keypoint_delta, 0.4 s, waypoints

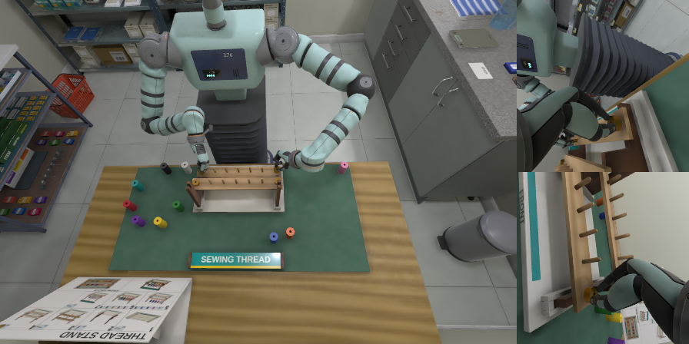R -274 810 460, -34 90 -25, 51 -5 -86, 2, tips 12 29 105, 13 50 105, 6 37 62. L 36 811 458, -39 90 -17, 48 5 -87, 2, tips 13 -29 104, 13 -49 105, 6 -37 62. Base. Camera 913, -5 88 48, 100 5 0

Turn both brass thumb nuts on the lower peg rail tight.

R487495512515500472533499476t501500500i500500501 L488494513520501480515501464t501484494i503516493m500500496 B500500500
